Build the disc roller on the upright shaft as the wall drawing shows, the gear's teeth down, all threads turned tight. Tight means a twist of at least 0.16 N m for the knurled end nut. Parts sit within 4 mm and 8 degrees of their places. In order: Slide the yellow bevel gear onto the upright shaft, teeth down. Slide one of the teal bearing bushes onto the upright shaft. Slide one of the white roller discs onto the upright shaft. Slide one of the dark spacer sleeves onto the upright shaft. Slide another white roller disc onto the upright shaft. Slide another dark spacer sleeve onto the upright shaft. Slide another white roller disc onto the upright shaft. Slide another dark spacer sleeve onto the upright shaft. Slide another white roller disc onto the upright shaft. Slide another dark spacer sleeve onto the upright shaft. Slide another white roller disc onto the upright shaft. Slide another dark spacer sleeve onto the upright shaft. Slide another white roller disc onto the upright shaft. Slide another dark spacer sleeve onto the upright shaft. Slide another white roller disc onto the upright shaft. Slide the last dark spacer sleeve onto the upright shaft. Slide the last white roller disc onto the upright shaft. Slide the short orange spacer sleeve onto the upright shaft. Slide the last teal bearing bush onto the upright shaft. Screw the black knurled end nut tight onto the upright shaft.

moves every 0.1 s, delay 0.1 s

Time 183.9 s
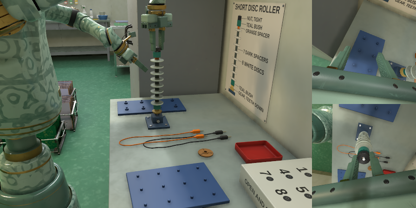C521 R501545510500600501582500557026e476478443 L486576561568570523533500405063e398521596

R499499500500512500500
R499499500500511500500
R499499499500510500500
R500499499500507500500
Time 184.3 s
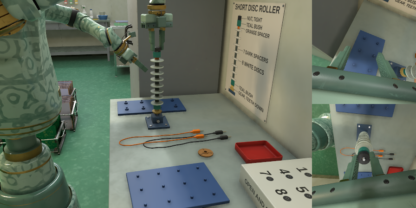C521 R501545510499600501590500544027e475477443 L486576561568570523533500405063e398521596

hold
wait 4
R499499498
hold
hold
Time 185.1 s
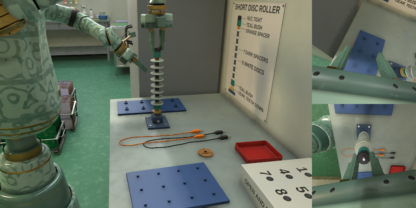C521 R501545510499600501591500541026e475477443 L486576561568570523533500405063e398521596

hold
R499499498500501499523
hold
hold
R499498498
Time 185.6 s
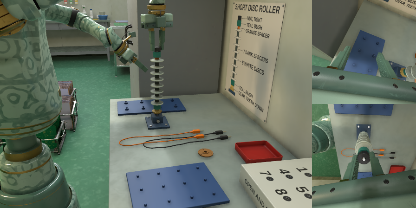C521 R501545510500600501591500541027e475477443 L486576561568570523533500405063e398521596

R499495498
R499489498
R498482496500500500500
R497480493500498500500
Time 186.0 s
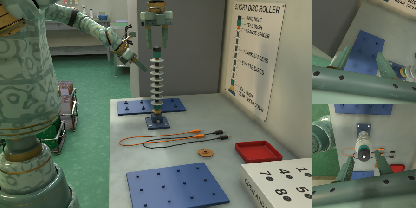C521 R501542509500600501592500540049e475476443 L486576561568570523533500405063e398520596

R494483483500493500500
R490488472500489500500e503479470
R486493464500486500500
R484496461499484501500
